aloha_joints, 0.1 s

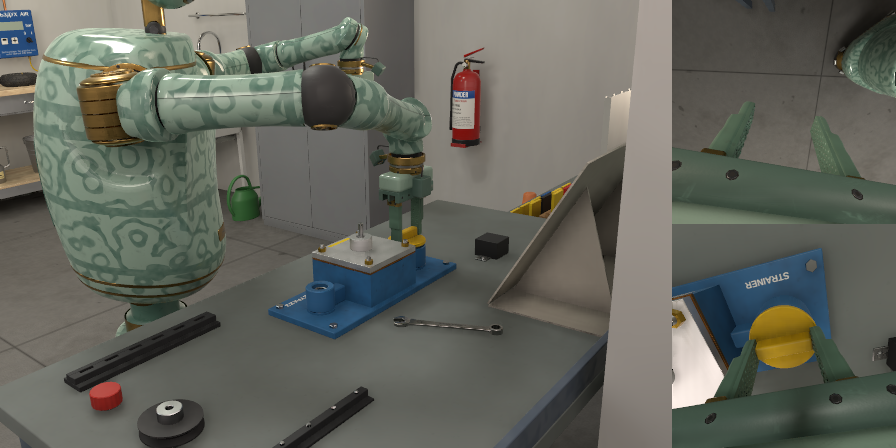R joints 101 12 -109 80 -108 87 -99, 513 -38 78, -1 0 -100, 64 76 0, 53. L joints 89 80 -70 103 137 -128 18, 420 462 212, 0 0 -100, -77 -63 0, 60. Torso joints 330. Base. Camera 416 -1245 491, -3 95 -31, 100 2 -4
[1.557, 1.389, -1.217, 1.790, 2.396, -2.242, 0.317, 0.55, 1.756, 0.207, -1.902, 1.390, -1.887, 1.511, -1.728, 0.48, 0.330, 0.000, 0.000, 0.000]

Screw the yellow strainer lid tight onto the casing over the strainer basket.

[1.557, 1.389, -1.217, 1.788, 2.395, -2.242, 0.316, 0.55, 1.755, 0.204, -1.903, 1.385, -1.886, 1.511, -1.730, 0.39, 0.330, 0.000, 0.000, 0.000]
